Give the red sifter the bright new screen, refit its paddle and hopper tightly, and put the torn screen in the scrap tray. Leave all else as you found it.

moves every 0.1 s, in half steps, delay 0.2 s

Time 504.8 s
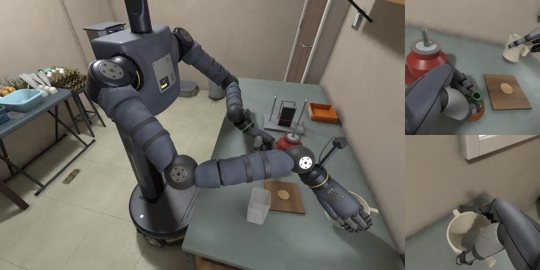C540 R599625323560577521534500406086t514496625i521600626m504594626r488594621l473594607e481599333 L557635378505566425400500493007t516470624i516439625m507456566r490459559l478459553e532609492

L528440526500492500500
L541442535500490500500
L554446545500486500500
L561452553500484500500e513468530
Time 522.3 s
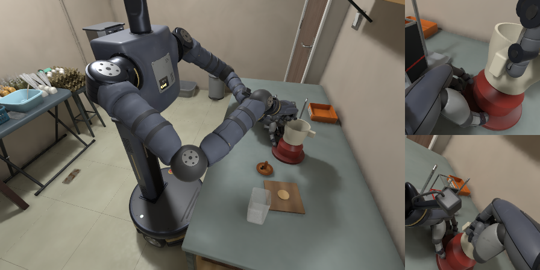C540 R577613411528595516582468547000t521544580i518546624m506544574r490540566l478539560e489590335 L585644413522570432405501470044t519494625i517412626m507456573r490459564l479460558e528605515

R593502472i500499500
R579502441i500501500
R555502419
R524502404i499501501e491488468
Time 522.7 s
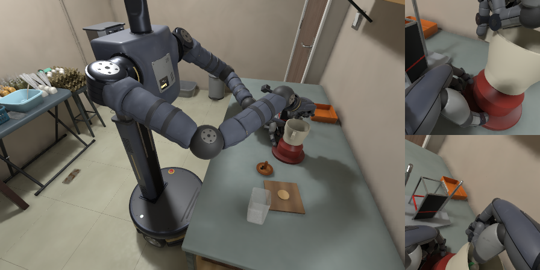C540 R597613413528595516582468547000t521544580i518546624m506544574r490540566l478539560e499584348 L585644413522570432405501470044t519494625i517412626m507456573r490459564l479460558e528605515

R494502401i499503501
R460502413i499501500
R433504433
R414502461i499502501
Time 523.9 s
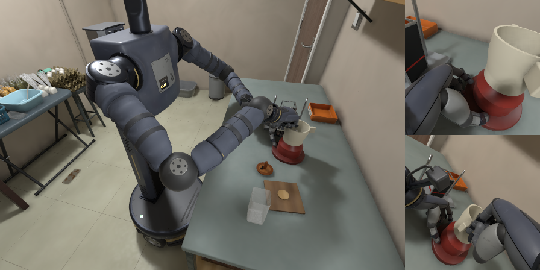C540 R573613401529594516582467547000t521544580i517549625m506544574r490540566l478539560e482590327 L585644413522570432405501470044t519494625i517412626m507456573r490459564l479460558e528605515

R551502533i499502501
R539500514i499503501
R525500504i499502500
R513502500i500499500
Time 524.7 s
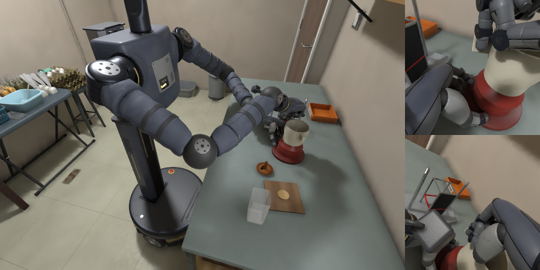C540 R585613415528595516582467547000t521544580i517546624m506544574r490540566l478539560e494589342 L585644413522570432405501470044t519494625i517412626m507456573r490459564l479460558e528605515

Ri499503501
R502502501i500502501
hold
hold
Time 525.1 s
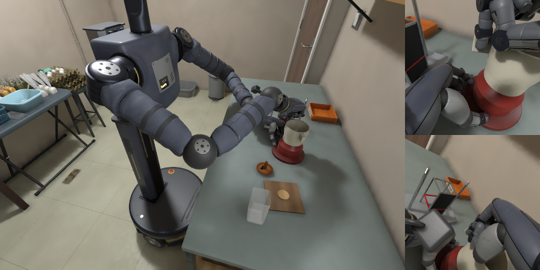C540 R585613415528595516582467547000t521544580i517547624m506544574r490540566l478539560e494589342 L585644413522570432405501470044t519494625i517412626m507456573r490459564l479460558e528605515

R513502502
R528502503
R544502498i499501500
R553502489
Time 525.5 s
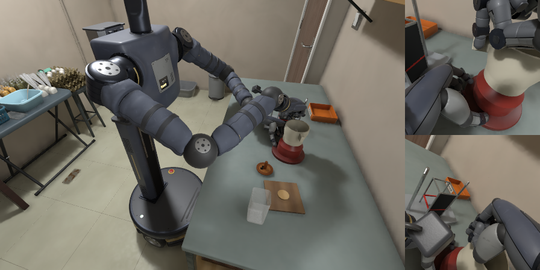C540 R587614415528595516582467547000t521544580i518548624m506544574r490540566l478539560e494589343 L585644413522570432405501470044t519494625i517412626m507456573r490459564l479460558e528605515

R553502479
R546502472i499503501
R539502461i499503501
R529502457i499503501
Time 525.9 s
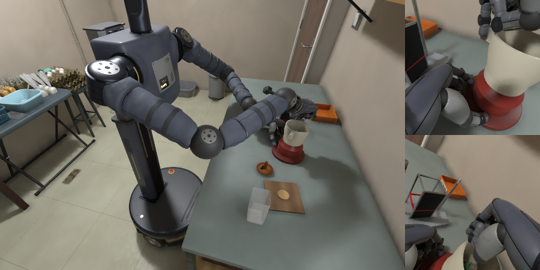C540 R597614412528595516582468547000t521544580i517547624m506544574r490540566l478539560e498586348 L585644413522570432405501470044t519494625i517412626m507456573r490459564l479460558e528605515

R521502458
R513502465i499502500
R508502473
R504502478i499503500
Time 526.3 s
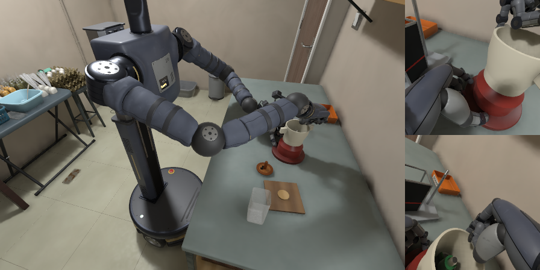C540 R602614404528595516582467547000t521544580i517550625m506544574r490540566l478539560e499584348 L585644413522570432405501470044t519494625i517412626m507456573r490459564l479460558e528605515

R500502483i500498499
R501500486i500496499
Ri501494498
R502502494i501492498
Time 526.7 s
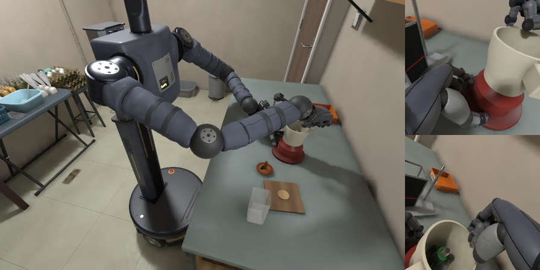C540 R603614400528595516582467547000t521544580i517551625m506544574r490540566l478539560e498584346 L585644413522570432404501470044t519494625i517412626m507456573r490459564l479460558e528605515

Ri501492497
Ri501491497
hold
R502502494
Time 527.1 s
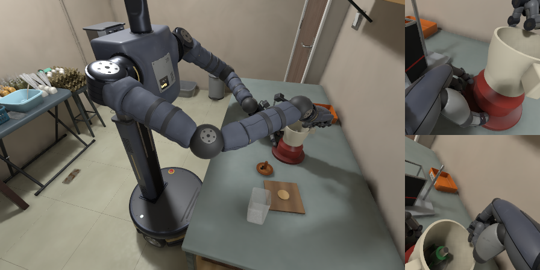C540 R603614399529594516582467547000t521544580i517548625m506544574r490540566l478539560e498584346 L585644412521570432404500471044t519494625i517412626m507456573r490459564l479460558e528605515

R500502493i501492496
R498502489
R498504486e498494489 Lt496500500i498500500
R500502487i501492497
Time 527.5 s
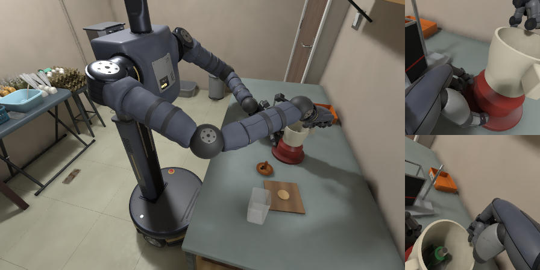C540 R603614399529594516582467547000t521544580i517547624m506544574r490540566l478539560e498584346 L585644413521570432404500471045t519494625i517412626m507456573r490459564l479460558e528605515

Ri502491497 Lt496499500i498501500m500500499
Ri502490496 Lt496497500i498503500m500500498r500500499l500500499
Lt496496500i498505500m500500497r500500498l500500498
Ri501492496 Lt495494500i499506500m500500497r500500497
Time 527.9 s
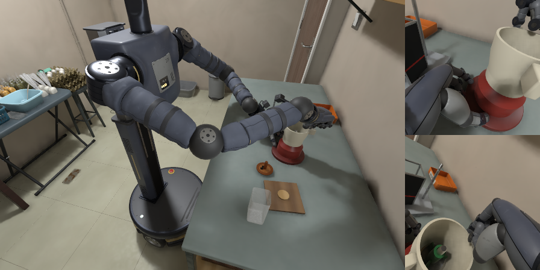C540 R603614398529594516582467547000t521544580i518546624m506544574r490540566l478539560e498583345 L585644413521570432404500470045t520494625i517412626m507456573r490459564l479460558e528605515

R498500499 Lm500500497r500500497l500500498
R497494500i501491496 Lt495495500i499505500m500500497r500500497l501499498
R498480503i500492496 L497506500r499499498
R495468504 L497500500t495496500i499504500l500499499
R486460499504504501500i499492496 L498488503
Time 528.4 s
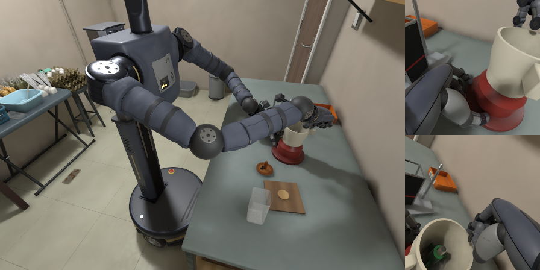C540 R603613398529594516582467547000t521544580i520544623m506544574r490540566l478539560e498583345 L585644413521570432405500470045t520495625i516412626m507456568r490459561l479460555e528605515

R473460492509510502500i498503502 L496474509t496498500i500503500m500500501
R456466482512516504500i499506503 L492456517t498501500i499499500r500500501l501501501e506476522
R443472473515518504500i499504502 L486448522t499504500i499496500m499500506r500501503l500501503e506470529
R433480465519522502500i500502501 L472450527500502500500
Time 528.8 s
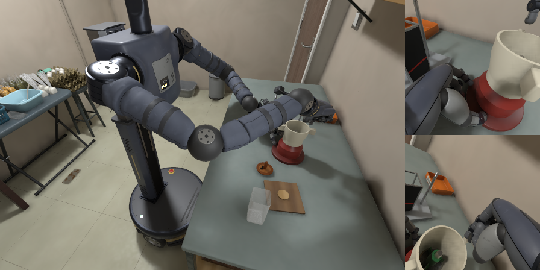C540 R600605397529594518584466543000t521544580i519539621m506544574r490540566l478539560e497581341 L584642414521571433405500470041t516491625i515415626m507456567r490458560l478459554e529604516

R427486463520524503500i499504501 L456456525500504500500t500498500i500503500m500500505r500501505l500501504
R426486462522526504500i500502501 L436466515500506500500t500491500i500510500l501501503
R427486463521524506500 L424478501503508500500
R435488467519522504500i500502501 L419488482503512500500t500491499i500510499e498504499
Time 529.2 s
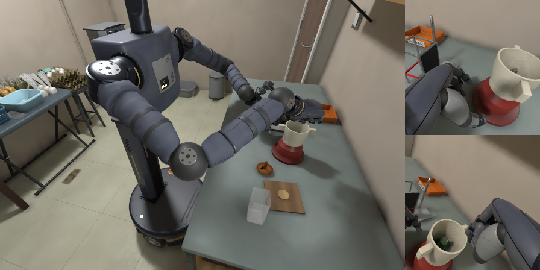C540 R586600391531592525590463524000t521544580i518546624m506544574r490540566l478539560e485585328 L578631419520571432404500471045t515494625i515413626m506456573r490460563l478460558e528598523

R446490472515518504500 L421492461502514501500t500492499e507512478
R463492480510514503500 L434496441503514502500t500497500i500506500e513524452
R477496488508508503500 L449500425504516501500t501499500i501505500m500500499e517528433
R489500494504504501500 L472504414503516500500t500499500i500502500m499500500e520526420
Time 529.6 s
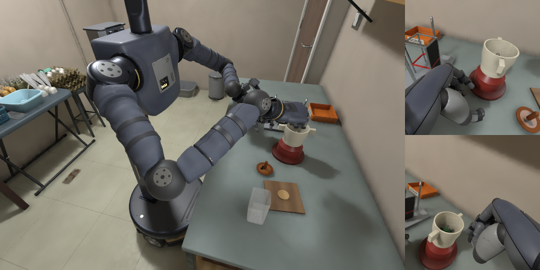C540 R571597384534588533593463503000t521544580i518547624m506544574r490540566l478539560e473591319 L561627416515572432402500479027t515482624i515425625m506457574r490460566l479461560e527599524

L491506408502514501500t500497500i500503500e522520417
L505506416502510501500t500492499i500508499m500500498r500500498l500499498e520512423
L514506431502508501500t500498500i500501500m501500500r501500500l500499500e515504436
L514506451i500497500m500500501r500500501l500500501e511500456
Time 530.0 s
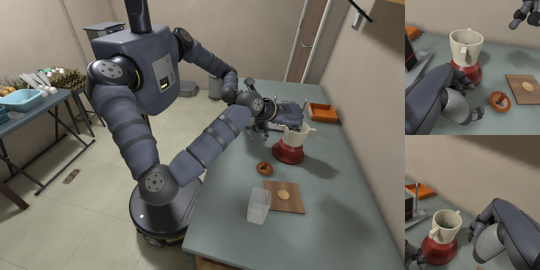C540 R568596382535587534593464497000t521544580i518547624m506544574r490540566l478539560e470592318 L553628398507574433400500490023t515480624i515429625m506457574r490460566l479461560e532605507

L513502470500502500500e506500472
L507502488
L502500497
hold
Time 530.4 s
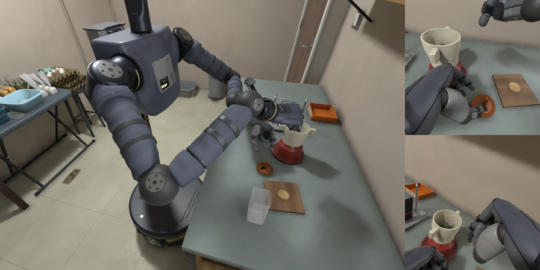C540 R568596382535587534593464498000t521544580i518547624m506544574r490540566l478539560e470592318 L556629386504574433400499494020t515478624i515429625m506457574r490460566l478461560e534605496

hold
hold
hold
R497498500
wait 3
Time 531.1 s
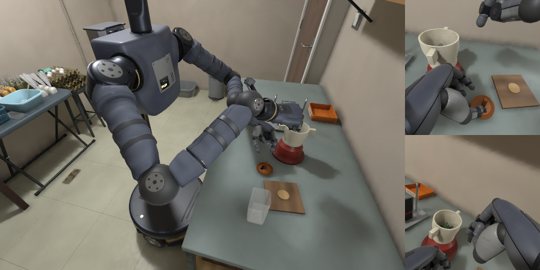C540 R568596382535587534593464498000t521544580i518547624m506544574r490540566l478539560e470592318 L556629385504574433400500494021t515478624i515428625m506457574r490460566l478461560e534605496

L500506497t500495500i500504500
L500512493
L500518487i500504500
L500522483t500497499i500504499r500500499l501500499
L502524481t500499500i499502500r500500499
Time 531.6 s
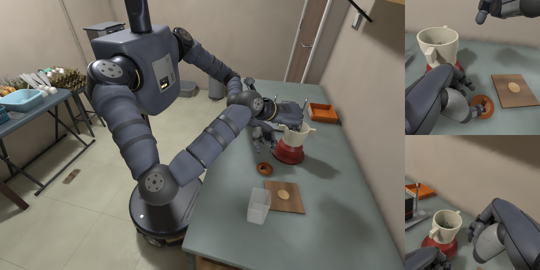C540 R568596382535587534593464498000t521544580i518547624m506544574r490540566l478539560e470592318 L556631385504574433400500494016t515475624i516431625m506457574r490460566l478461560e534606495

L502524481t500495499i500505499m500500499
L500522483t501490498i501510498m500500497r500500497l500500498
L501516486t500499500i500501500m500499500r500500501l500500501
L500510490t500496499i500504499m500500499r500500499l500500499
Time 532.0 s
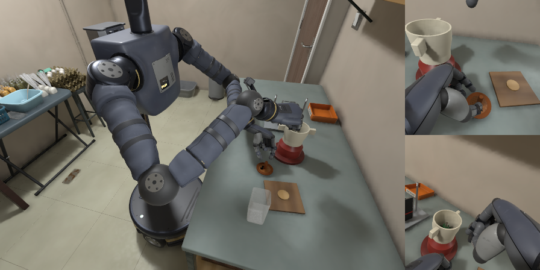C540 R568596382535587534593464498000t521544580i518547624m506544574r490540566l478539560e470592318 L557636381504574433400500494011t515472624i515434625m506457574r490460566l479461559e532609492

L500506493t499501502i499499502m500500502r500500502l500500501
L500504497
Lt500499501i500502501
Lt500495500i501506500
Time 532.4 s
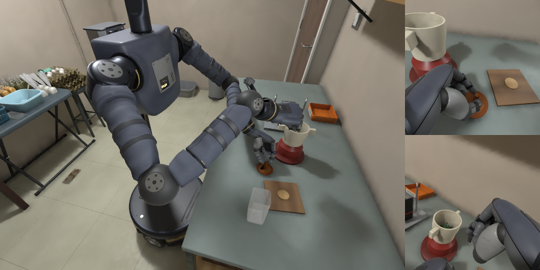C540 R568596382535587534593464498000t521544580i518547624m506544574r490540566l478539560e470592318 L557638378504574433400500494003t515466623i516439624m506457573r490460565l479461559e531610489

Lt500494500i501506500
Lt500499500i500502500
Lt500493498i501508497m500500499r500499499l500500499
Lt501487495i502514494m500500497r500500497l501500497
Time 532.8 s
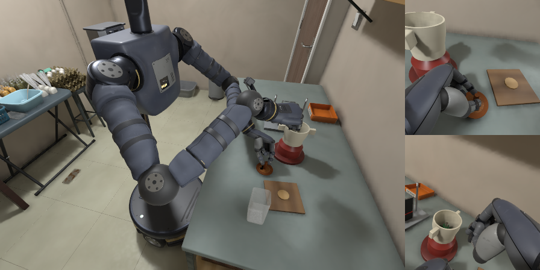C540 R568596382535587534593464498000t521544580i518547624m506544574r490540566l478539560e470592318 L557639378504574433400500494001t515465625i516441626m506457574r490460566l478461559e531610489

Lt502482493i503517493
L500498500m500500497r500500497l501499497
L500494500t502482494i503517494m500500497r500500497l501500498e507492500
L500486500m500500497r500500497l500500498
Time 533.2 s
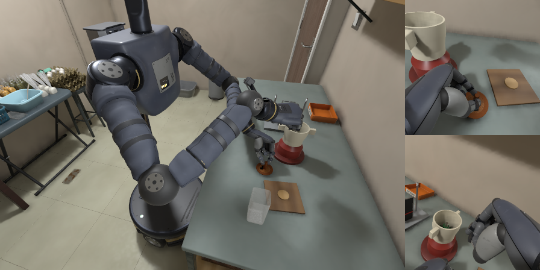C540 R568596382535587534593464498000t521544580i518547624m506544574r490540566l478539560e470592318 L557639378504574433400500494000t515464624i516443625m506457572r490460564l479461557e531610489

L498474503i503517493m500500497r500500497l500500498
L497462508
L493448520500498500500m500500497r500499497l500499498
L488436533500496500500e514480518
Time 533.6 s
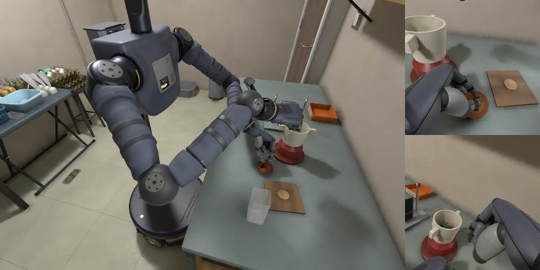C540 R568596382535587534593464498000t521544580i518547624m506544574r490540566l478539560e470592318 L556636378504574433400500494000t515464624i516443626m506456568r490460560l479460554e533608490

L484428548500492500500m500500497l500499498e515476526
L481426558500490500500m500500497r500499498e512476531
L485430566500490500500e509474539
L493432572500490500500e508472543
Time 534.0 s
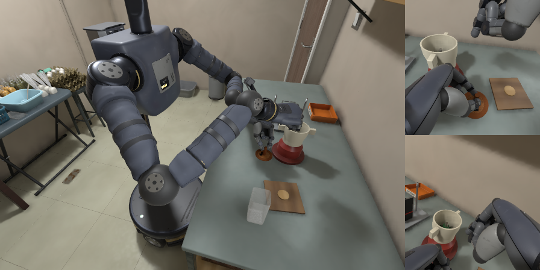C540 R568596382535587534593464498000t521544580i518547624m506544574r490540566l478539560e470592318 L554622385506574433400500491000t515464624i516443625m506456565r490459558l478459552e535604494

L501436578500488500500m500499499r499498499l500499499e505470546
L509442582502486501500e505470551
L515446584502484501500e501466556
L521450586500484500500e495462564
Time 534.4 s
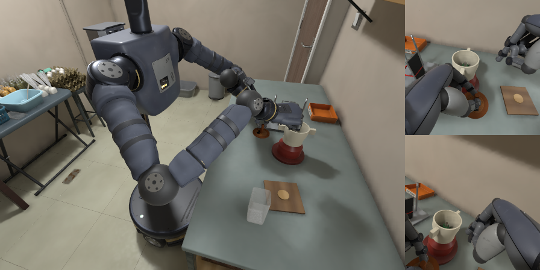C540 R568596382535587534593464498000t521544580i518547624m506544574r490540566l478539560e470592318 L553607401512574434402500482000t515464624i516443625m506456563r490458556l478459551e537599503

L528456586500484500500
L534462585500482500500
L541468585500482500500
L545474583500482500500e472458574
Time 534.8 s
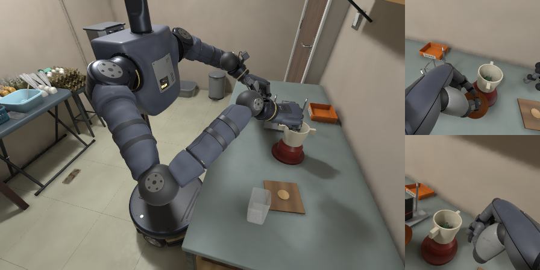C540 R568596382535587534593464498000t521544580i518547624m506544574r490540566l478539560e470592318 L558596420519574436404500470000t515464624i516443625m506455563r490457556l478458550e536591517

L551480583500482500500
L556484582500482500500
L559492579500482500500
L563498577501482498500
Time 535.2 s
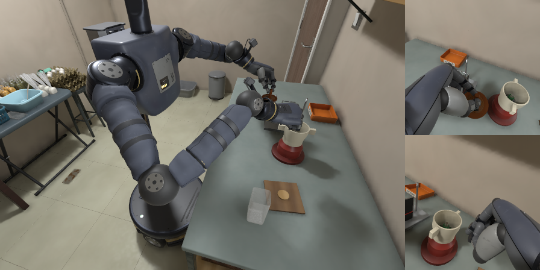C540 R568596382535587534593464498000t521544580i518547624m506544574r490540566l478539560e470592318 L568590439528574439409500458000t515464624i516443625m506455563r490457556l478458550e530582533

L566504572501484498500
L570508570500484500500
L573516567500484500500e480484520
L575520563500484500500e489488512
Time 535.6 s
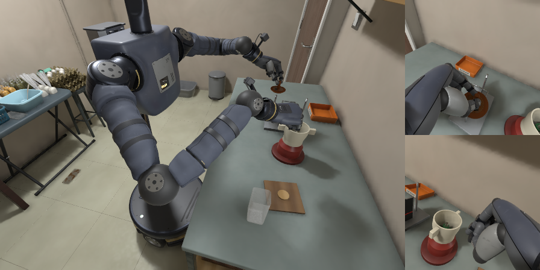C540 R568596382535587534593464498000t521544580i518547624m506544574r490540566l478539560e470592318 L582590456536574443416500446000t515464624i516443625m506455563r490457556l478458550e522576544

L577526557500484500500e496496505
L578528553501484498500
L579534549501484498500
L578540546500486500500
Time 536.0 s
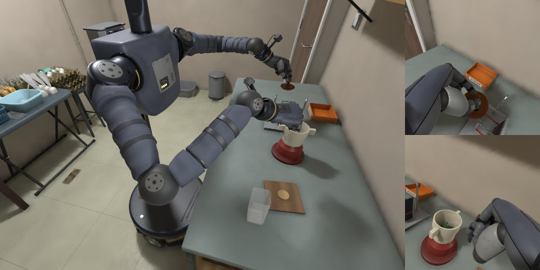C540 R568596382535587534593464498000t521544580i518547624m506544574r490540566l478539560e470592318 L599594470542574448423499437000t515464624i516443625m506455563r490457556l478458550e519574547

L579544539500488500500
L579546534500488500500
L580552527501488498500t503482493i503516494
L577554520501490498500
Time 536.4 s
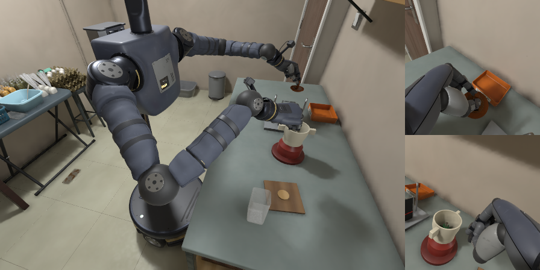C540 R568596382535587534593464498000t521544580i518547624m506544574r490540566l478539560e470592318 L617603480547575453430499429000t515464624i516443625m506455563r490457556l478458550e522578543

L568552516500492500500
L557544510500494500500
L541532505501494498500
L526520502
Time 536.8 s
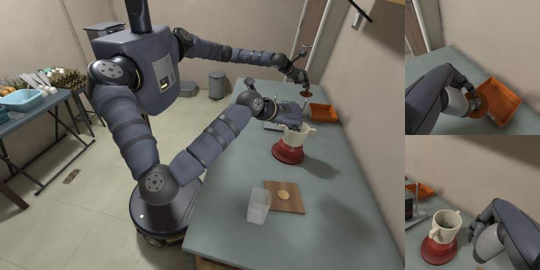C540 R568596382535587534593464498000t521544580i518547624m506544574r490540566l478539560e470592318 L634614486550575456435499424000t515463624i517442626m506455563r490457556l478458550e528585534

L513508500
hold
L498500499
Le500494503
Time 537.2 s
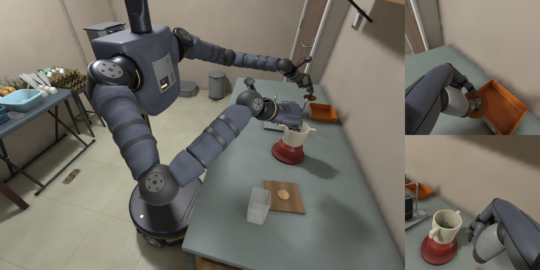C540 R568596382535587534593464498000t521544580i518547624m506544574r490540566l478539560e470592318 L641619487552575458437500422000t515463624i517442626m506455563r490457556l478458550e531588529

hold
hold
L508502493
L517504488
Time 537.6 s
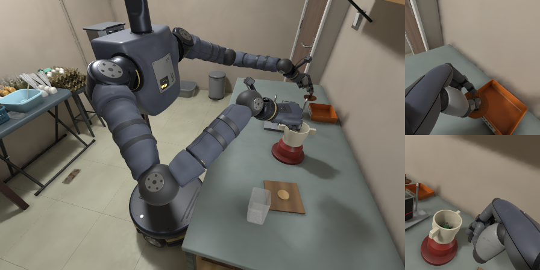C540 R568596382535587534593464498000t521544580i518547624m506544574r490540566l478539560e470592318 L641619487552575458437500422000t515463624i517442626m506455563r490457556l478458550e531587529

L530510477
L541516468
L550520460
L554524458
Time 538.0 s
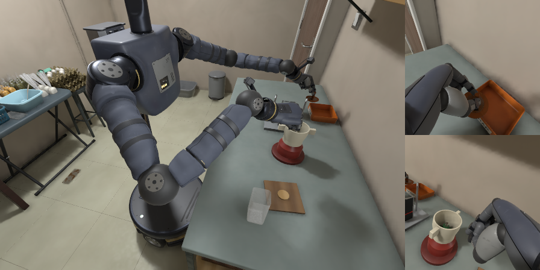C540 R568596382535587534593464498000t521544580i518547624m506544574r490540566l478539560e470592318 L644621484552575458437500422000t515463624i517442626m506455563r490457556l478458550e533588525

L545530463
L533536472t504483494i503518493
L519540484
L508542493
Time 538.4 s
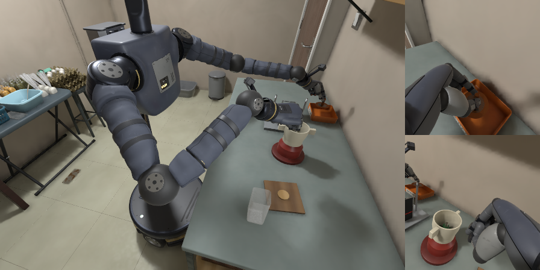C540 R568596382535587534593464498000t521544580i518547624m506544574r490540566l478539560e470592318 L655626475551575458437500423000t515463624i517442626m506455563r490457556l478458550e540589509

L503536500
L500528500
L500518500
L499510502
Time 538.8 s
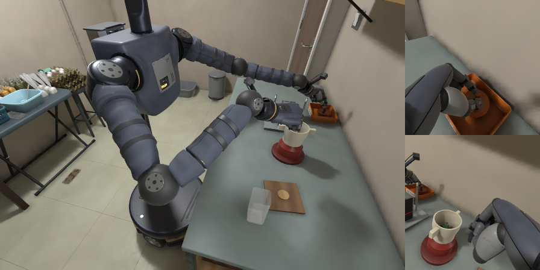C540 R568596382535587534593464498000t521544580i518547624m506544574r490540566l478539560e470592318 L658635473552575458437500422000t516463624i519442626m506455563r490457556l478458550e542591501

hold
hold
hold
Lt503487496i499515494
